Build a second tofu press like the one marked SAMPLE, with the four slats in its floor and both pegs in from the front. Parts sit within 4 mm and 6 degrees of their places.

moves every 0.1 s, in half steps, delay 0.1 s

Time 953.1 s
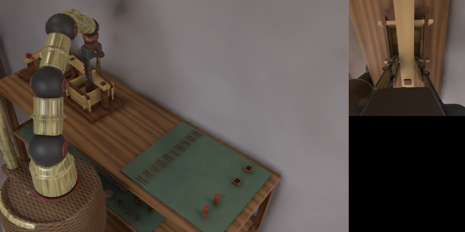C540 R412783661498600503569500572043e408666565

hold
hold
hold
hold
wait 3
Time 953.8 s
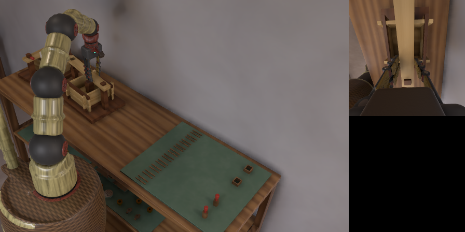C540 R412784661498600502569500572043e408666566

hold
hold
hold
hold
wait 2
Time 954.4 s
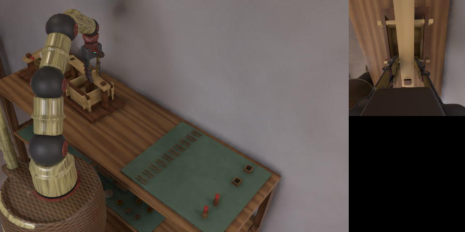C540 R412784661498600502569500572043e408666566

R500492496
R500486496
hold
hold
hold
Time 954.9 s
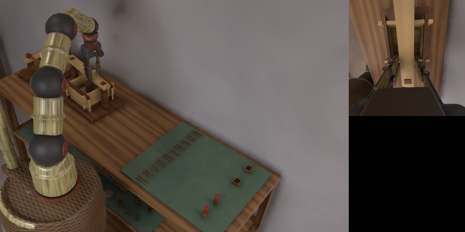C540 R412783661498600502569500572043e408666565

R502494498
hold
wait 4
R501496496
R503498496
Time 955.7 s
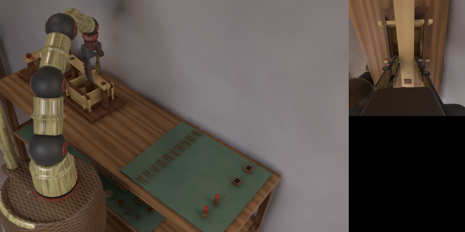C540 R412783661498600502569500572043e408666565

R503502496
R501504496
R500506496
R500504498
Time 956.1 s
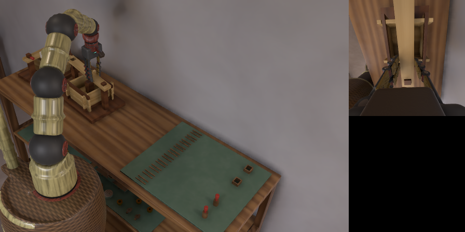C540 R412784661498600502569500572043e408666566

R500502498
hold
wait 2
R500496496
R500500496500500496500
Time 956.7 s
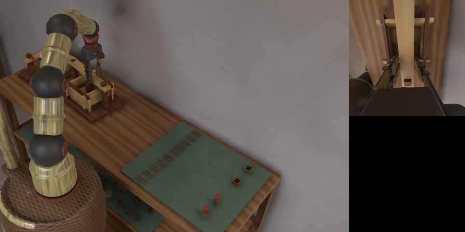C540 R412785661498600502569500572043e408667566

R500506496497500494500
R500508498497500492500
R500506498497500492500
R500506498497500492500
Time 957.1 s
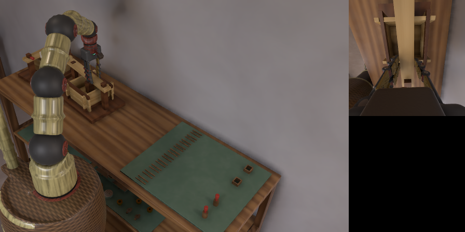C540 R412787661502600500569499572043e407668568

R500508496497500494500
R500506496500500496500
hold
hold
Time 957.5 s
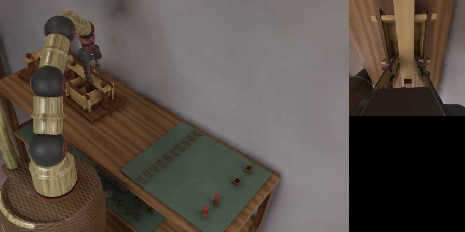C540 R412788662507600498569497572043e405670569

hold
R500496498
hold
hold
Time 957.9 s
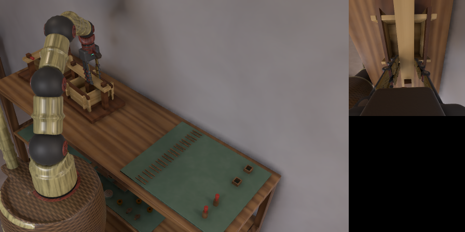C540 R412788662507600498569497572043e405670569

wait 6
R500496496500500500515
hold
hold
hold
hold
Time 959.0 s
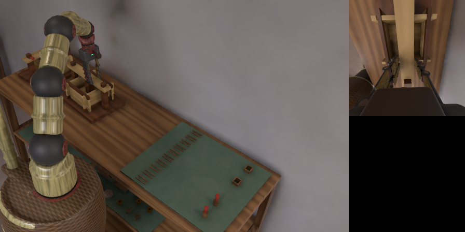C540 R412788661507600498569497572044e405670569

hold
hold
hold
R501488496
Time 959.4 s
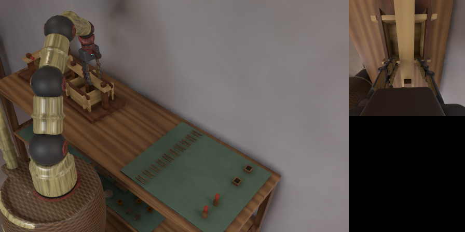C540 R412788661507600498569497572058e405670569

R505462493
R514440482
R535434459500502500500
R556448434498504500478
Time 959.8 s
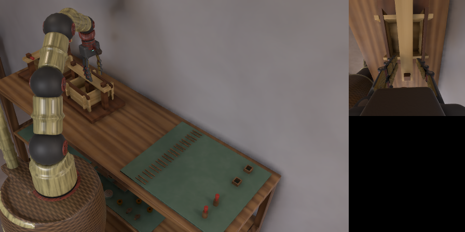C540 R414780659507600498569497572058e405666566

R571468423500504500500
R576490418500506500500
R576504418498508500500
R576508416498508500500
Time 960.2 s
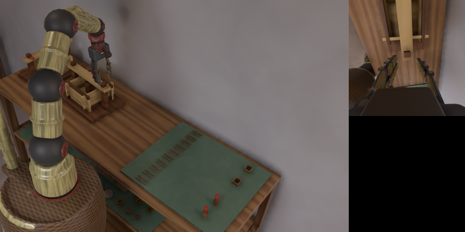C540 R429775643506600498572497569058e411656554

R576508416500506500500
R576508416500506500500
R576508416500508500500
R576510416498508500500
